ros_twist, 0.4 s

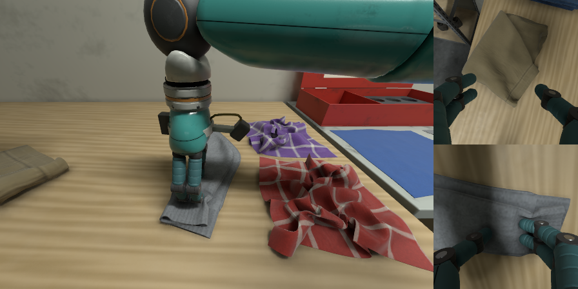R 402 37 840, 0 1 -100, -99 14 0, 36, tips 0 -27 145, 12 26 146, -12 26 146. L 405 390 1044, -8 42 -91, 98 18 0, 79, tips 0 49 145, 12 -48 147, -12 -47 146. Base. Head 0 33. Camera 197 0 1056, 84 0 -54, 0 -100 0

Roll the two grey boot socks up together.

right_twist: {linear: {x: -0.047, y: 0.030, z: -0.002}, angular: {x: 0.00, y: -0.01, z: 0.03}}
right_gripper: {position: 0.038}
right_thumb: {thumb_x: 0.000, thumb_y: 0.000, thumb_z: 0.000}
right_index: {index_x: 0.000, index_y: 0.000, index_z: 0.000}
right_middle: {middle_x: 0.000, middle_y: 0.000, middle_z: 0.000}
left_twist: {linear: {x: 0.000, y: 0.000, z: 0.000}, angular: {x: 0.00, y: 0.00, z: 0.00}}
left_gripper: {position: 0.080}
left_thumb: {thumb_x: 0.000, thumb_y: 0.000, thumb_z: 0.000}
left_index: {index_x: 0.000, index_y: 0.000, index_z: 0.000}
left_middle: {middle_x: 0.000, middle_y: 0.000, middle_z: 0.000}
cmd_vel: {linear: {x: 0.000, y: 0.000}, angular: {z: 0.000}}
head: {pan: 0.00, tilt: 0.00}
